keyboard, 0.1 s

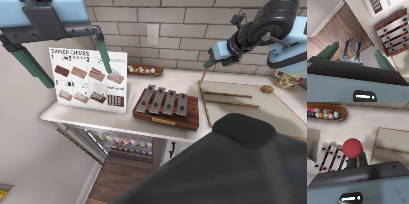R 235 197 424, -17 76 62, 97 0 26, 9. L -166 119 210, 0 100 0, 86 0 51, 110. Base. Camera 436, 0 71 71, 100 0 0

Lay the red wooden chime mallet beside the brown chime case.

R> x3 B -7 10 0.0
